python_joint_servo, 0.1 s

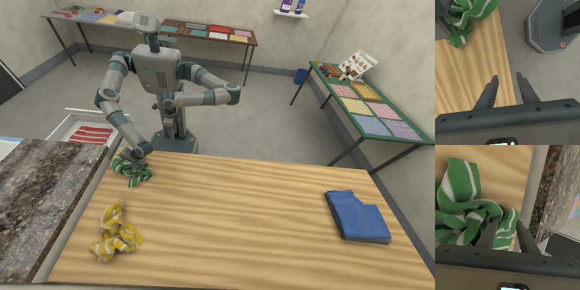R joints 92 -11 -124 51 -89 100 -123, 697 -65 852, 2 -67 -74, 3 -74 67, 46. L joints 103 46 -95 119 100 -89 -17, 521 214 991, 0 -1 -100, -100 0 0, 47. Torso joints 666. Base. Camera 1176 465 1752, -63 3 -77, -9 99 11
right.servo_j([1.602, -0.185, -2.165, 0.892, -1.559, 1.747, -2.153])
right.gripper.move(0.046)
left.servo_j([1.795, 0.802, -1.657, 2.077, 1.740, -1.557, -0.302])
left.gripper.move(0.047)
torso.move(0.666)
base.move(0.000, 0.000, 0.000)

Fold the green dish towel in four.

right.servo_j([1.627, -0.166, -2.155, 0.948, -1.549, 1.758, -2.126])
